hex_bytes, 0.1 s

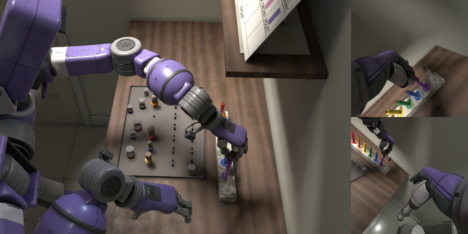R -44 793 376, 0 100 0, 99 0 13, 96, tips 15 -12 123, 21 106 124, 4 106 125, -13 107 122. L 156 900 607, 7 100 1, -96 7 26, 6, tips 15 -35 125, 25 -57 126, 7 -55 126, -10 -43 55. Base. Camera 1055, -1 77 64, 100 1 0

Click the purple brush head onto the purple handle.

800800800800800800000800800800800800800800800800800800800800800800800800800FFF800800800800800800800800800800800800800800800
